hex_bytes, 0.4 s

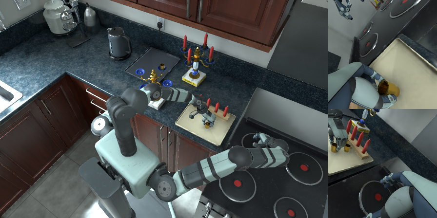R 465 1062 599, -25 97 7, 29 0 96, 74, tips 12 -4 104, 20 83 105, 5 83 105, -8 34 55. L 257 1181 806, 0 100 0, -92 0 39, 14, tips 13 -20 104, 13 -56 105, 5 -36 60, -8 -34 53. Base. Camera 1212, -1 78 62, 100 1 0

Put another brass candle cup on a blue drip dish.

80080080080080080013C8008008008008008008008008008008008007E187269D8077EA7C8FEA7FB8388177F17D980E8017FE7CD8007FF7DF800800800
